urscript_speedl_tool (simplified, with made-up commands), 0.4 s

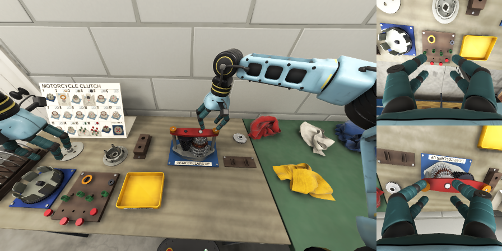R 85 339 354, -11 99 -3, -99 -11 -8, 46, tips 19 -31 131, 19 31 131, -19 31 131, -19 -31 131. L -390 302 204, 0 100 0, 100 0 4, 45, tips 19 31 131, 19 -31 131, -19 -31 131, -19 31 131. Base. Head -2 45. Camera 562, 0 70 71, 100 0 0

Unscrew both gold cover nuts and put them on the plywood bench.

right: speedl(in_tool([-0.012, -0.041, 0.003, 0.11, -0.03, 0.06]), a=5)
right: rq_move(149)
right: set_thumb([0.000, 0.000, 0.000])
right: set_index([0.000, 0.000, 0.000])
right: set_middle([0.000, 0.000, 0.000])
right: set_ring([0.000, 0.000, 0.000])
left: speedl(in_tool([0.000, 0.001, 0.000, 0.00, 0.00, 0.00]), a=5)
left: rq_move(150)
left: set_thumb([0.000, 0.000, 0.000])
left: set_index([0.000, 0.000, 0.000])
left: set_middle([0.000, 0.000, 0.000])
left: set_ring([0.000, 0.000, 0.000])
set_base([0.000, 0.000, 0.000])
set_head([0.00, 0.00])
